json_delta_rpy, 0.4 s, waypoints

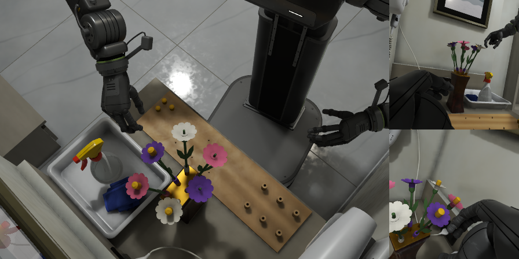R 467 -135 1103, 1 35 -94, 92 37 15, 30, tips 13 18 104, 20 60 105, 5 61 105, -8 34 55, -18 33 50. L 196 200 925, 15 -87 -47, -91 6 -40, 81, tips 13 11 103, 17 -89 104, 3 -90 106, -11 -90 102, -24 -88 86. Base. Camera 687 201 1912, -29 -25 -92, -52 85 -6

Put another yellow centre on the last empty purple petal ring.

{"right": {"position": {"x": -102.7, "y": -65.9, "z": -134.9}, "rotation": {"roll": -11.5, "pitch": -0.3, "yaw": 4.7}, "thumb": {"thumb_x": 0.3, "thumb_y": 0.2, "thumb_z": -0.2}, "index": {"index_x": 0.1, "index_y": 0.2, "index_z": 0.0}, "middle": {"middle_x": 0.2, "middle_y": -0.6, "middle_z": 0.1}, "ring": {"ring_x": 0.0, "ring_y": 0.0, "ring_z": 0.3}, "little": {"little_x": 0.6, "little_y": 0.0, "little_z": 0.2}}, "left": {"position": {"x": -0.2, "y": -0.4, "z": -0.1}, "rotation": {"roll": -0.1, "pitch": 0.0, "yaw": 0.0}, "thumb": {"thumb_x": 0.1, "thumb_y": 0.7, "thumb_z": -0.1}, "index": {"index_x": -0.1, "index_y": -0.3, "index_z": 0.0}, "middle": {"middle_x": 0.0, "middle_y": -0.2, "middle_z": 0.0}, "little": {"little_x": -0.1, "little_y": 0.1, "little_z": 0.2}}, "base": {"forward": -0.2, "left": -0.2, "turn_left": 0.0}}
